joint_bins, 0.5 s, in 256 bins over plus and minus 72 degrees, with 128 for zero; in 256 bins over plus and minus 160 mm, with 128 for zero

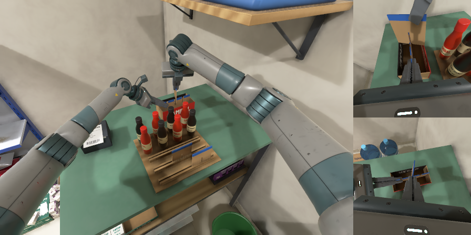R joints 77 13 -62 75 -133 91 48, 827 -58 1042, 49 2 -87, 4 -100 0, 2. L joints 61 16 -50 61 -99 59 -41, 831 -1 930, 31 -70 -64, -92 -40 0, 2. Torso joints 730. Base. Head -5 42. Camera 140 -6 1461, 74 -6 -67, -8 -100 0

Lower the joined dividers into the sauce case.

123 130 126 130 127 121 124 0 128 128 128 128 128 128 128 0 128 128 128 128 128 128
